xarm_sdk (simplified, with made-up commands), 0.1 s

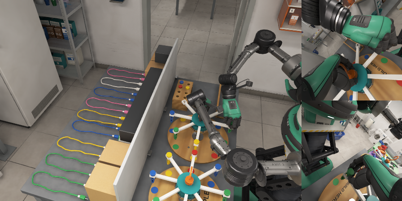R 314 -49 146, -2 1 -100, -43 90 2, 5, tips 12 37 122, 24 63 126, 6 50 121, -10 43 56, -22 42 51. L 453 -55 157, 2 1 -100, 27 96 1, 23, tips 15 -25 124, 20 -63 125, 4 -63 125, -12 -57 122, -28 -60 109. Base. Camera 451 790 1023, 22 -70 -68, -96 -29 -1
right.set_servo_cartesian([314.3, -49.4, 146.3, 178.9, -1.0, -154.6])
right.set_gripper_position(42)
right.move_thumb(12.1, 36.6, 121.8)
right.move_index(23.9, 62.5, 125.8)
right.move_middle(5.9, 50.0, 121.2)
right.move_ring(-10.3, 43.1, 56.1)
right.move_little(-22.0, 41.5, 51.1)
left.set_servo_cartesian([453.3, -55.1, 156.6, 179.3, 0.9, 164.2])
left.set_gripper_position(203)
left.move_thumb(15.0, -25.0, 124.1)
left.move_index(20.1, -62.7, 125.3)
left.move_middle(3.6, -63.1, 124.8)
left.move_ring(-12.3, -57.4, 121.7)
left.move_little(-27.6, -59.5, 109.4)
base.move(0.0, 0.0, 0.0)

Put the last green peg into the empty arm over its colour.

right.set_servo_cartesian([314.3, -49.5, 162.1, 178.7, -1.2, -154.6])
right.set_gripper_position(99)
right.move_thumb(13.6, 31.9, 121.8)
right.move_index(23.9, 66.1, 125.2)
right.move_middle(5.9, 57.1, 121.7)
right.move_ring(-10.4, 42.8, 56.5)
right.move_little(-21.6, 41.4, 51.3)
left.set_servo_cartesian([454.9, -53.3, 142.7, 179.0, 0.3, 164.3])
left.set_gripper_position(70)
left.move_thumb(19.7, -63.1, 108.2)
left.move_index(20.0, -41.1, 117.2)
left.move_middle(4.4, -52.1, 120.8)
left.move_ring(-12.3, -57.3, 121.8)
left.move_little(-27.5, -59.5, 109.4)
base.move(0.0, -0.1, 0.0)
